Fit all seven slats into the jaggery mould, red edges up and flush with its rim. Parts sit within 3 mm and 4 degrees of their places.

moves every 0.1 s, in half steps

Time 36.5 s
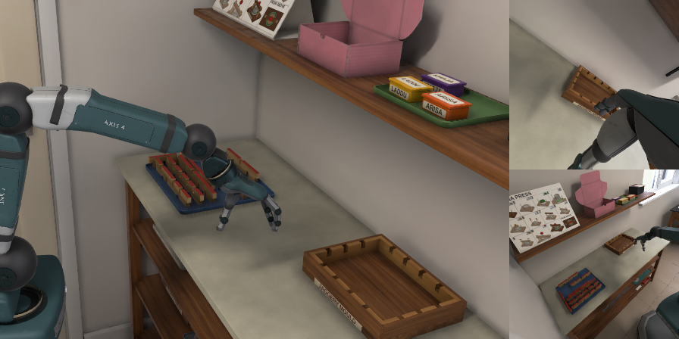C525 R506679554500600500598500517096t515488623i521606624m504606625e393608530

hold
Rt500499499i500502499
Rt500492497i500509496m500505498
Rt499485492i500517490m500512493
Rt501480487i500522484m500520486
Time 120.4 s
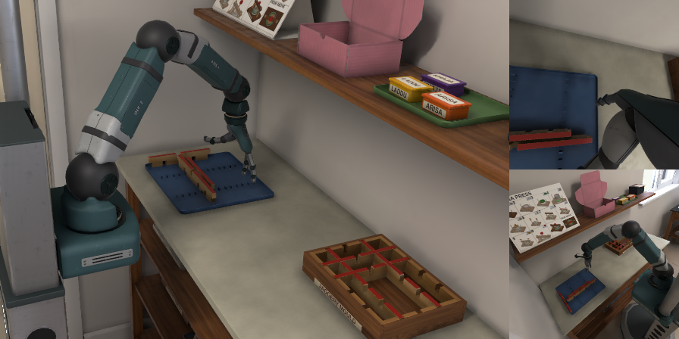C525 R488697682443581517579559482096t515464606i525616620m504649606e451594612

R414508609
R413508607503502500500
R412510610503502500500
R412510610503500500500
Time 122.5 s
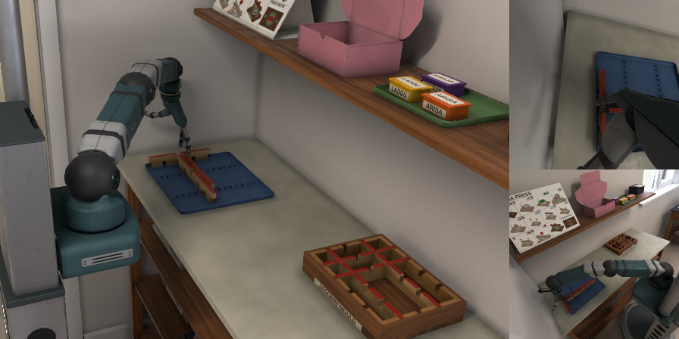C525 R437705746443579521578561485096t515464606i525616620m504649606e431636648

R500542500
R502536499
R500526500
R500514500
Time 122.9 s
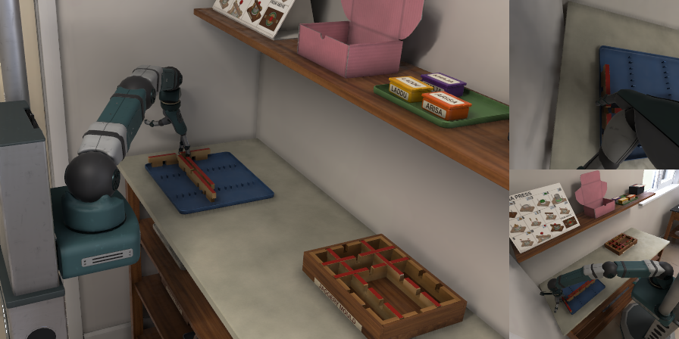C525 R437711746443579521578561485096t515464606i525616620m504649606e431639649

hold
hold
hold
R499500490502484499500i496514488m500482505
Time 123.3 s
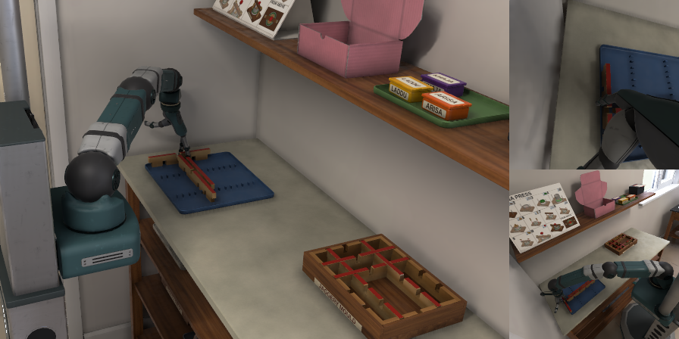C525 R437713746442579520578561485096t515464606i525616620m504649606e431639649

R498502483500468497500i496513489m500481503
R497500479500462497500i496511490m500483501
R497500479500462497500i498507493m502493498
R499502477500460497500i497506493m503494499
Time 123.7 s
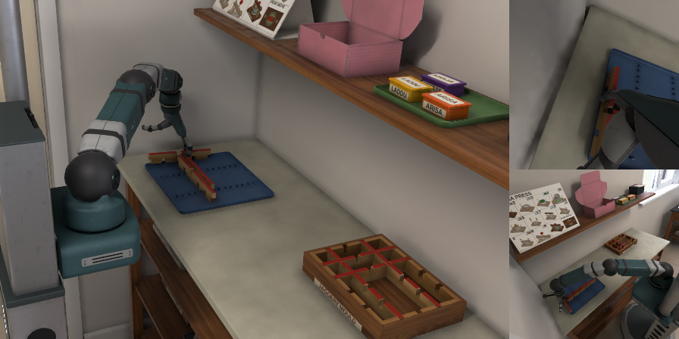C525 R436713741441580505581559507096t515464606i524627610m501633607e432634647

R500500479500460497500i496506493m504495500
R503500479497462497500m505495501
R504500480497464497500i495505496m505495503
R504498486499476498500m506496503
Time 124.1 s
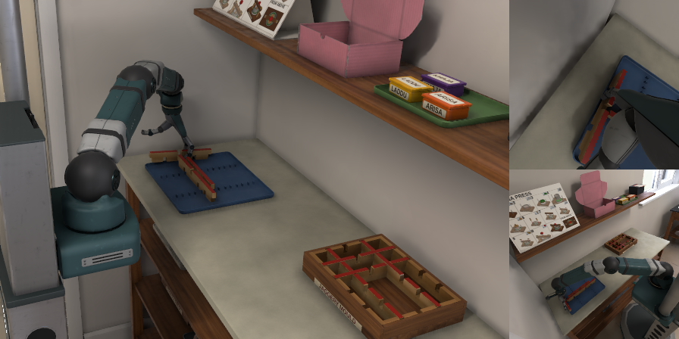C525 R437713736443582488577557528096t515464606i524630606m501631606e432630646

R500492494i494504497
R502482499i493503498m507496504
R500470500m508495504
R502456499i492502498m508495504
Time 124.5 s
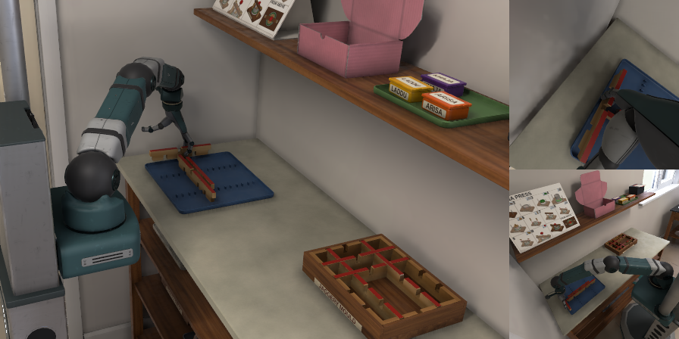C525 R437709736444582488577557529096t515464606i524630607m501631607e432629646

R502446496m509495504
R510440487i491503497
R522438470i491503497
R542444445i490503497m510495503
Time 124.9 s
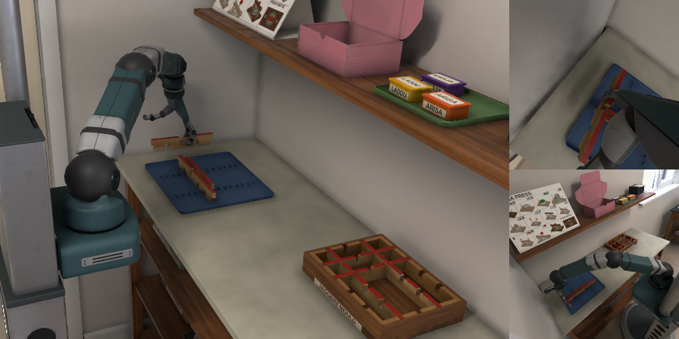C525 R439699733444582488577557529096t515464606i524630607m502631608e433621642

R560454419500500500500m510494503
R574470396499500498500i489503496m511494503
R585480382
R591488376i488503496
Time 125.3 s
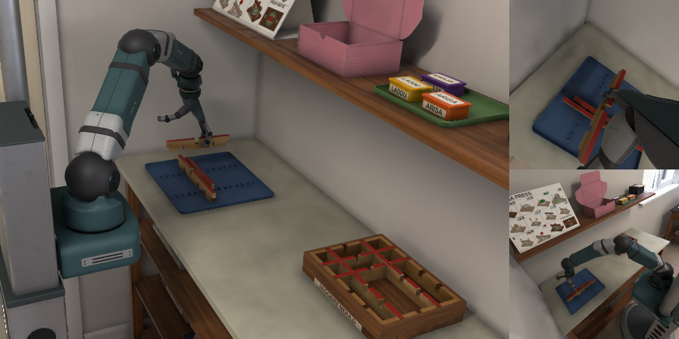C525 R456692711445582488578556528096t515464606i524629607m502630608e438603628

R596490372499498498500m512494503
R595492371i487503496
R596492370497500500500
R595494371497500500500i486504496m513494503
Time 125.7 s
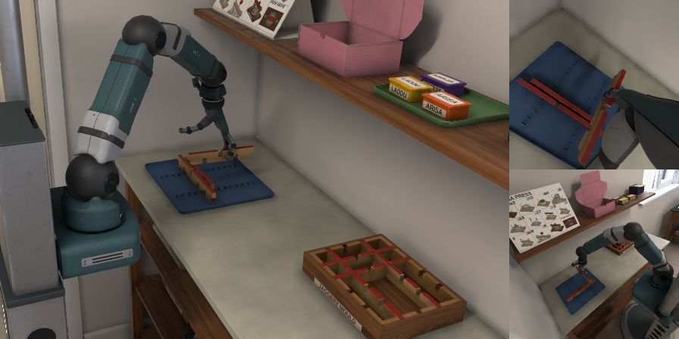C525 R472690688445583487578556528096t515464606i524629607m502630608e443591612

R596494372497500500500
R597496371i485504495m514494503
R597496371499498498500
R597496371499498498500i484503495
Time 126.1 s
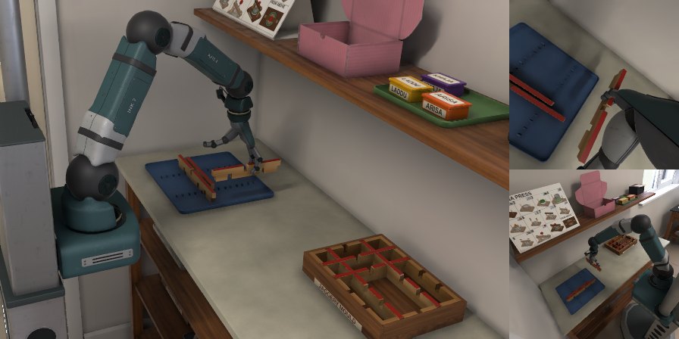C525 R492689662446583486579555527096t515464606i524630608m502631608e448586599

R597498371497500500500m515494503
R597500371497500500500i483503495
R597502371i483503494
R597500371499498498500i482503494m516493503
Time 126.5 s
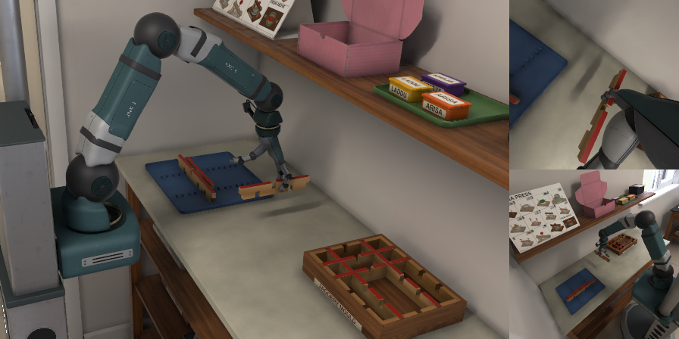C525 R513689632447583485579555526096t515464606i524630607m502631608e454585590

R599502370497500500500
R599504370497500500500i481503494
R599504370m517492503
R596504370499498498500i480503494
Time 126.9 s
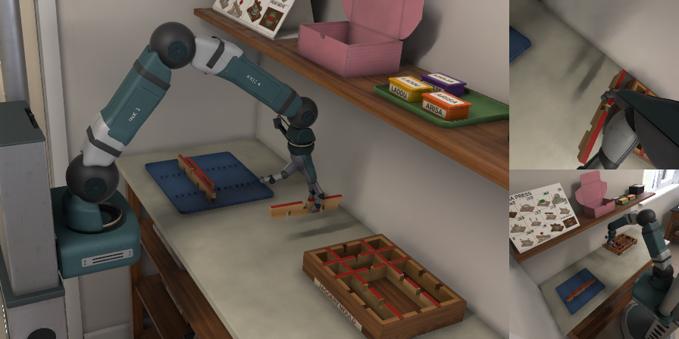C525 R533690606447583483579556525096t515464606i524629607m502631608e463588582

R596506370m517492502
R599508370497500500500i479503493m518492502
R600508368
R599508370i478502493
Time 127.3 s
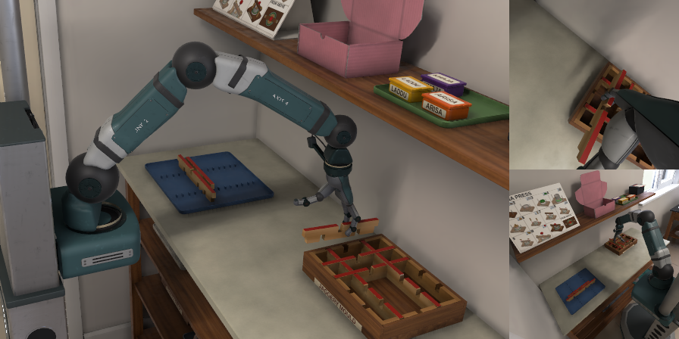C525 R550691583447583482579556524096t515464606i523629607m502630608e476595573

R598510368m519493503
R596512372499498498500
R593514375i477503494
R585514387m520492503
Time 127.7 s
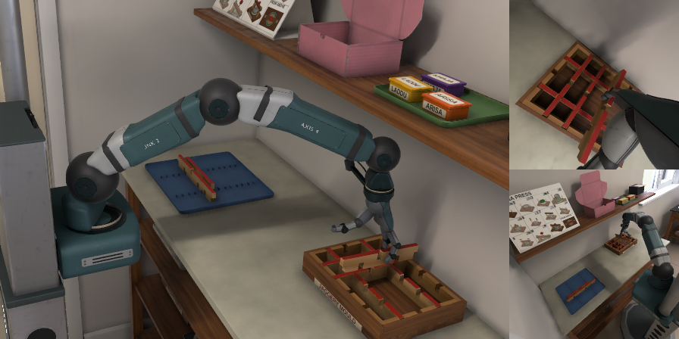C525 R571693554447582481579557524096t515464606i523630607m502631608e490611562

R572514403i476502494
R553512430499500498500i476502493
R533510456i475501493m521491503
R516506478
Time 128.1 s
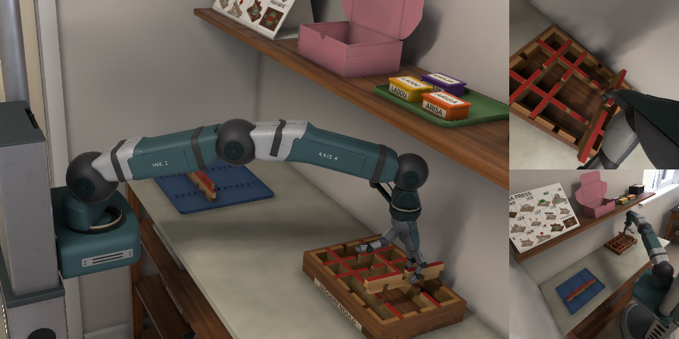C525 R581695542447582481579556524096t515464606i524630607m502631608e499630555

Ri474501493
hold
Rm522491503
hold
R500504503
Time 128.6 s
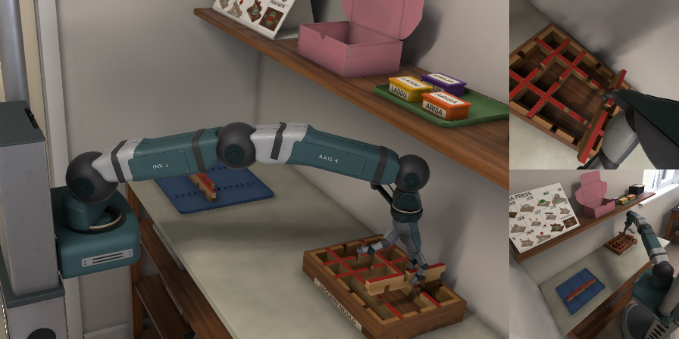C525 R581696541447583481579556524096t515464606i524629607m503631608e500632554

R501508504i474502493
R502510506500502500500m523490503
R504510505
R504510505500502500500m523490502
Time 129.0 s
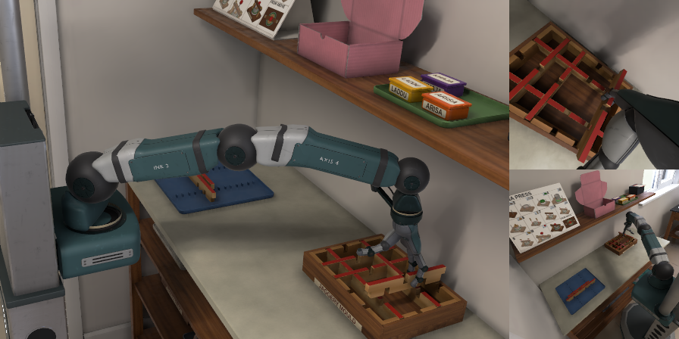C525 R582698542447583482579556523096t515464606i524630607m502631608e500633555

R501512504
R498512501
R500512500i474502492
R502510499
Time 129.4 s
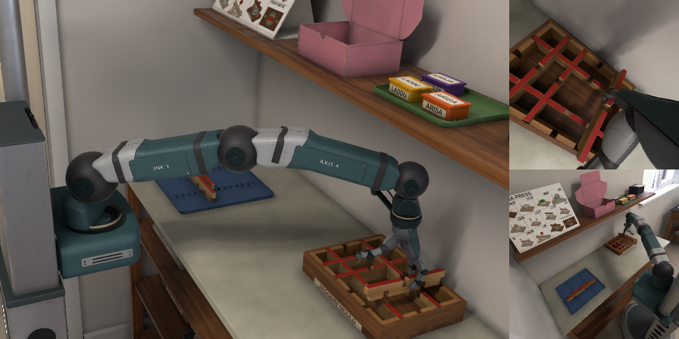C525 R582700542447583482579556523096t515464606i524630607m502630608e500633555

R500512500
R500512500i474502492
R500510500
R500512500
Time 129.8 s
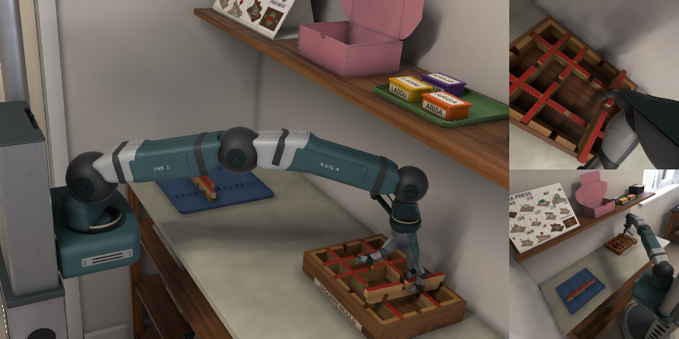C525 R582702542447583482579556523096t515464606i524629607m502630608e500634555

R500512500
R500512500
R500512500
R500512500
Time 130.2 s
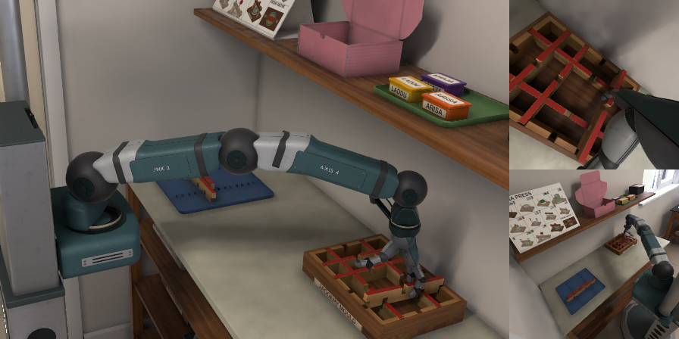C525 R582705542447583482579556523096t515464606i524629607m502630608e501635555

R500510500
R500510500
R500512500
R500512500
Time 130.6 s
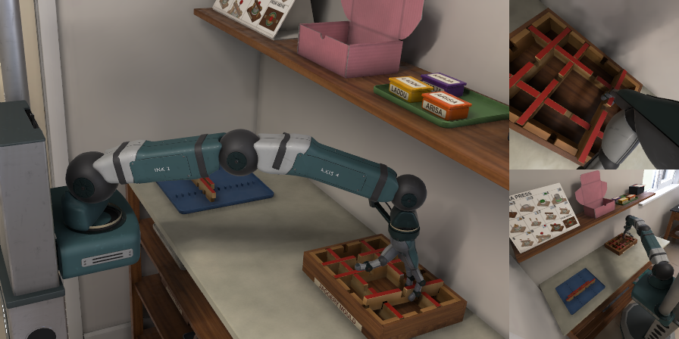C525 R582707542447583482579556523096t515464606i524630607m503630608e501636555

R500512500
R500512500
R498512501m523491503
R498512501
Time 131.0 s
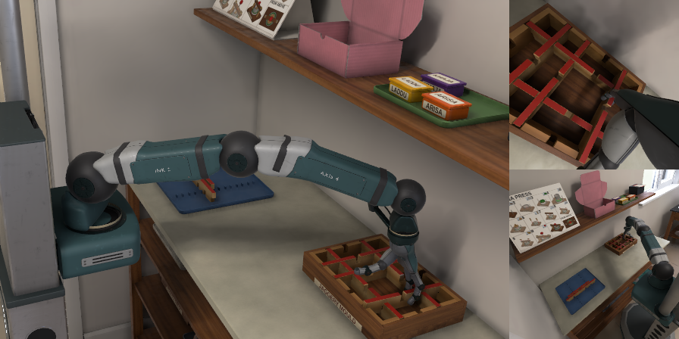C525 R582710542447583482579556523096t515464606i524630607m502631608e501636555

R497512500
R497510500
R500506500m523490503
R500504500500500500500m523489503
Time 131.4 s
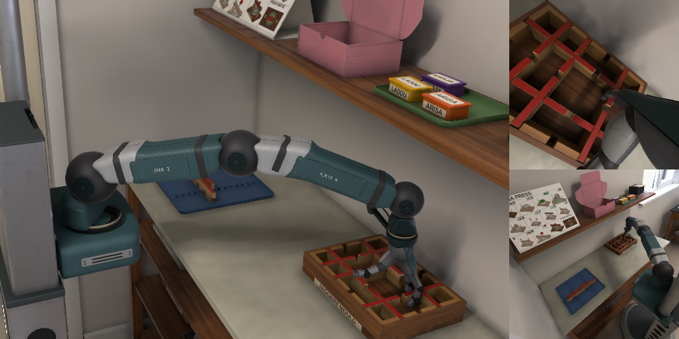C525 R582711542447583482580556523096t515464606i524630607m503631608e501636555

hold
hold
Ri491498502m508504499
Ri499495506m501508497
Ri499495505m503505500
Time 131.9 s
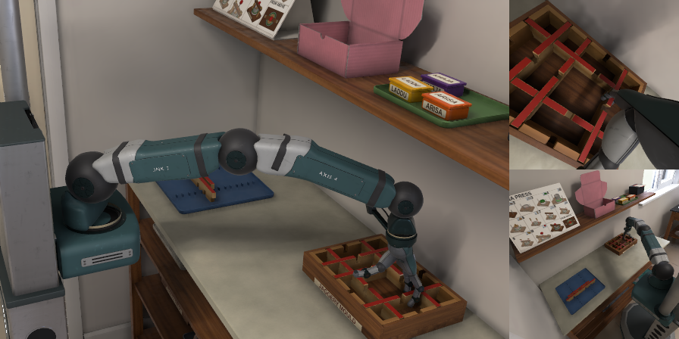C525 R582712542448583482580555523096t515464606i524630608m502633608e501635555

Ri499495504m505503501
Ri499497503m507501503
Ri499497503m508500503
Rm509500502
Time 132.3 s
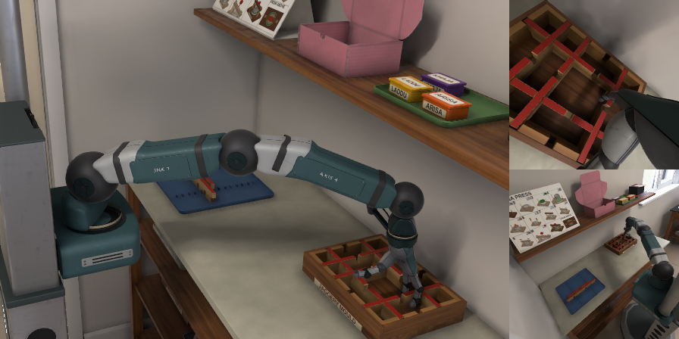C525 R582712542448583482580555522096t515464606i526626613m503639608e501636555

Ri498496503m509502501
Ri498496503m508505498
Ri498496503m507507496
Rm505510492
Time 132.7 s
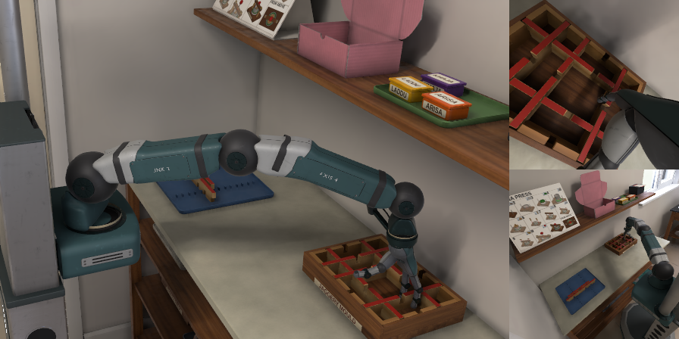C525 R582712542448583482581555522096t515464606i526622615m505643607e501636555

Ri499497502m504512488
R498502504501500502500i499496502m502512486
R499500511501512502500i499496503m500510488
R500500518503528500500m499508491
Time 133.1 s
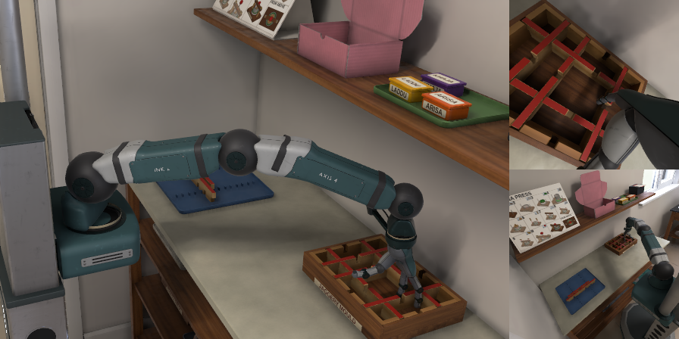C525 R581712543446583485581556519096t515464606i525619618m505653598e501635555

R501498523502536499500i500497502m497504496
R502498524502538499500i500498501m495499502
R504494523502538499500m494493507
R504492523502538499500m497490510
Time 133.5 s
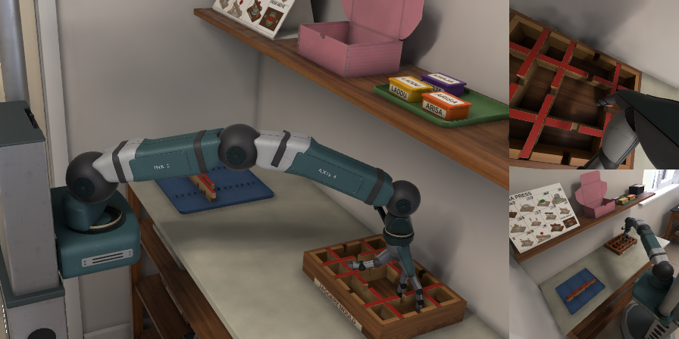C525 R581712547444583499583556501096t515464606i525616620m502655598e500633556

R503484521502538499500m502495507
R503478521503536500500m504499503
R491468521m504500502
R478462524500502500500m502501500
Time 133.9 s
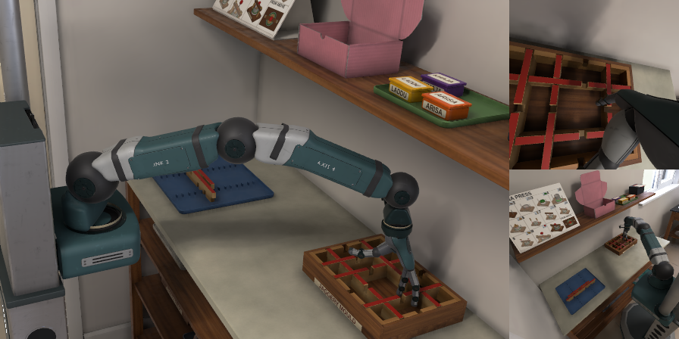C525 R582709552446583514581556480096t515464606i525616620m503648606e499629558

R456456538500486500500
R435460556498476501500m505499502
R415468576498466501500m513493509
R407478582498462501500m505497504
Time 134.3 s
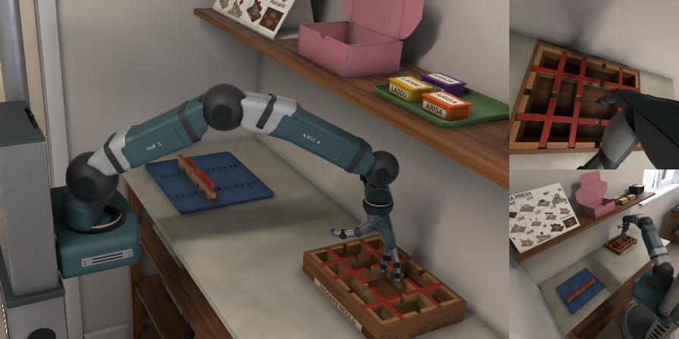C525 R569700563445583506583555491096t515464606i525616620m506650606e490611563

R406486584500462503500m500499501
R404492585500462503500m496501499
R404494588500462503500m497501498
R404496588500462503500
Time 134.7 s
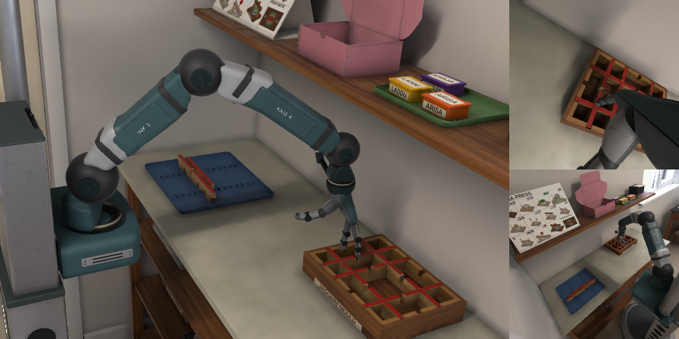C525 R549698579445583491582556513096t515464606i525616620m505649607e477597571

R406496587500462503500
R408498587500462503500
R410498588500462503500
R413500589500464503500
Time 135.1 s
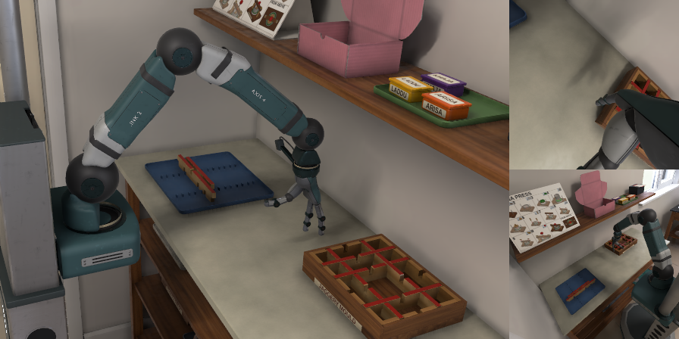C525 R533697594448582477576557531096t515464606i525616620m505649606e466589578

R414500590500464503500
R414504590500462503500
R414506593498462501500
R417506593498462501500
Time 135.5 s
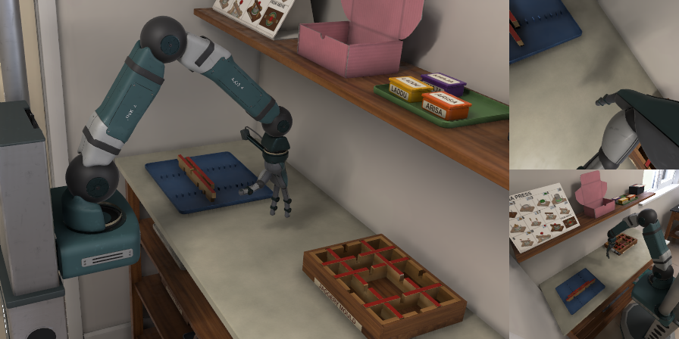C525 R513698614456581462563558552096t515464606i525616620m505649606e457585585

R417508593498462501500
R418510595498464501500
R421510595498464501500
R420510598498462501500
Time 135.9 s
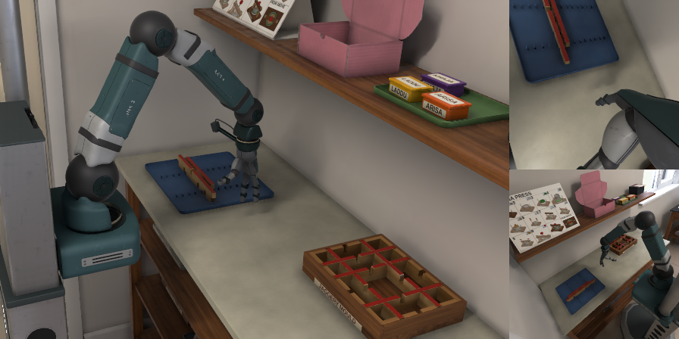C525 R496700632466581451546559566096t515464606i525616620m505649606e451584593

R423510598498464501500
R425510597498464501500
R433510587500468500500
R443506575500472500500
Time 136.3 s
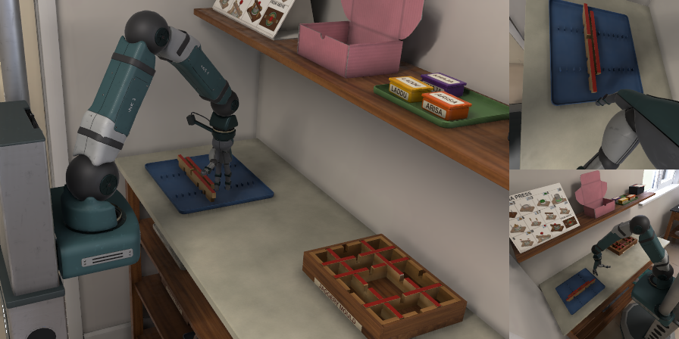C525 R481702650479580443528560575096t515464606i525616620m505649606e446586602

R459504557500480500500
R473504536500488500500
R489502518
R497500505500498500500
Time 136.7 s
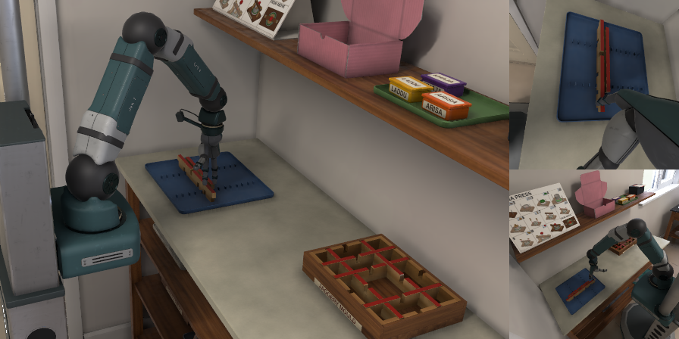C525 R475703658485580441520560577096t515464606i525616620m505649606e444588607

hold
hold
R500514500
R500528500
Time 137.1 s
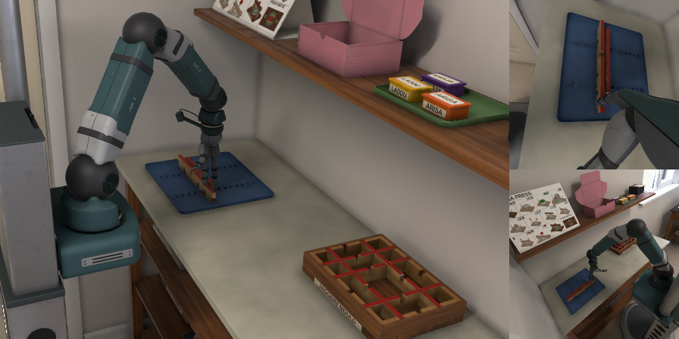C525 R475703659485580441519560577096t515464606i525616620m505649606e445589607

R500540500
R500542500
R500536500
R500526500
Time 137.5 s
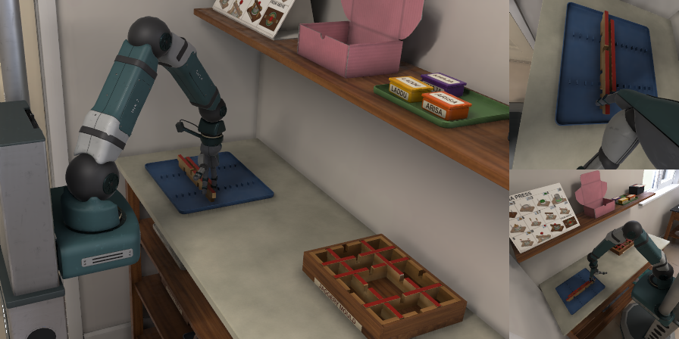C525 R475710659485580441519561577096t515464606i525616620m505649606e447592611

R500514500
hold
hold
hold
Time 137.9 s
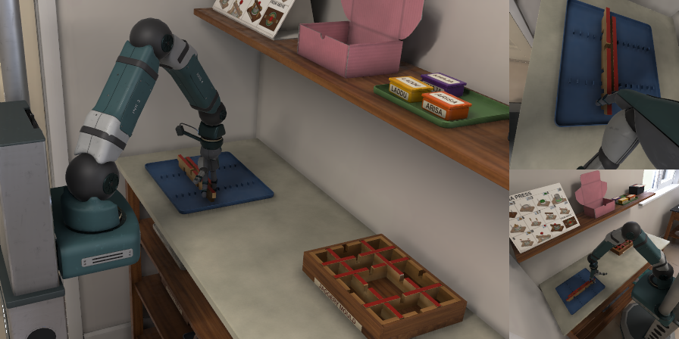C525 R475713659485580441519560577096t515464606i525616620m505649606e447592612

R509500498500484500500i496514487m499483504
R517500496500470500500i496513489m499481503
R523500496500462500500i497511490m500485500
R521500497500460500500i498507493m502493499
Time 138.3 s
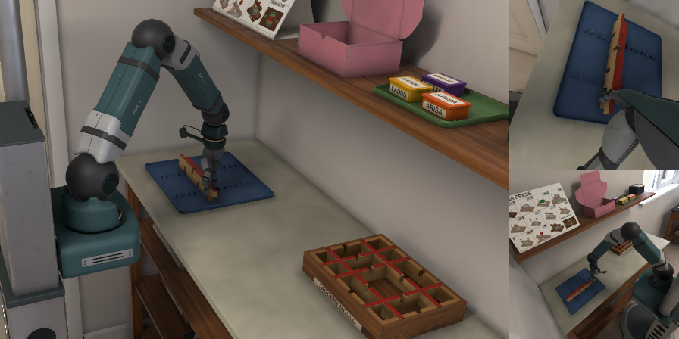C525 R479713658498580440503560580096t515464606i524626611m501634607e448593612

R521500500500460500500i497506493m503494500
R521500500500462500500i496506494m504494502
R523500502500462500500i496506495m504494502
R521498503500464500500i495506496m505494503
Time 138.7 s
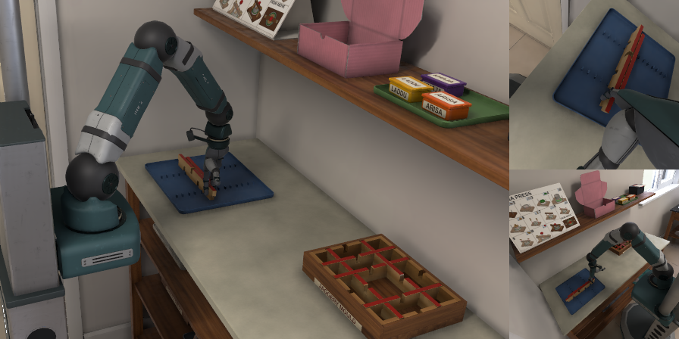C525 R484713658514580441481560577096t515464606i524629607m501632606e450594613

R513496502500476500500i494505496m506494503
R504494502
R500488500i493503497m507495504
R499484498i492503497
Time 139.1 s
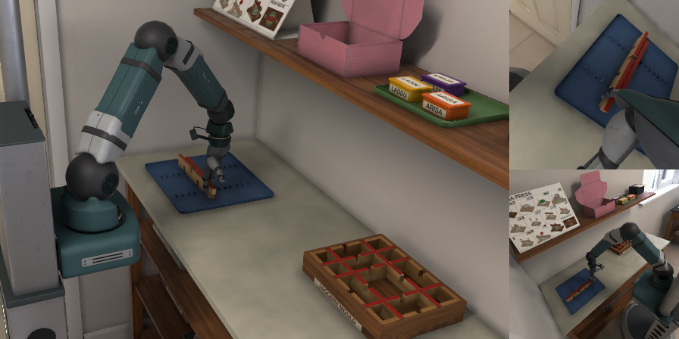C525 R485711659518580442475560576096t515464606i524630606m501630607e450594613

R502484493m508495504
R507488483i491503497
R513492473m509496504
R518496463i490503497m509496503
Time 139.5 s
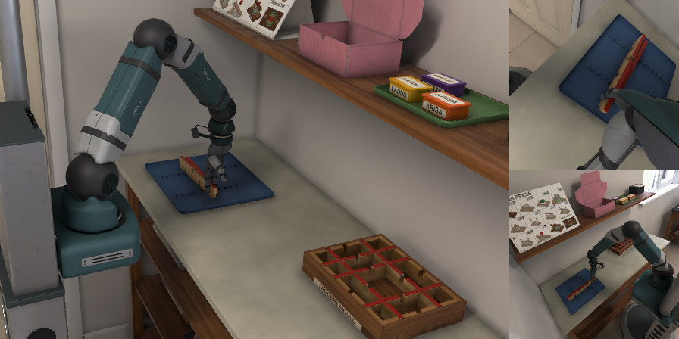C525 R487709655518580442475560576096t515464606i524630607m502630608e450592610

R522498455m510496503
R522498452i489503496
R523496454
R522496455i488503496m511496502
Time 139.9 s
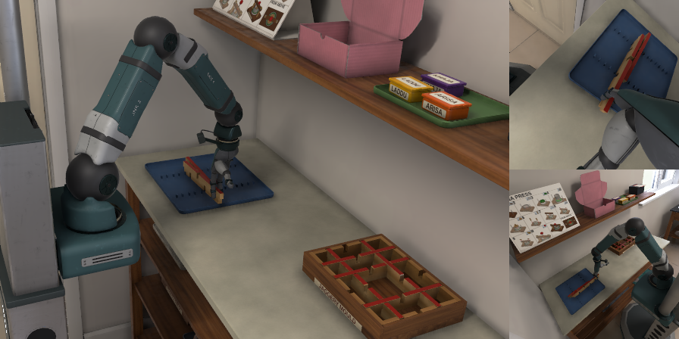C525 R492709645518580442475560576096t515464606i524629607m502630608e451590605

R522496455
R520496453i487504496m512496502
R520496453
R520494459i486504496m513496502
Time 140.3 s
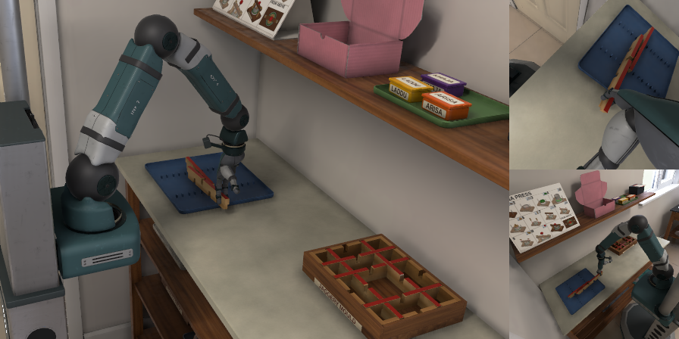C525 R495708637518580442475560576096t515464606i524629607m502630608e452588600

R517496467i485504495
R510498478
R506504489m514496502
R502510496i484503494m514496501
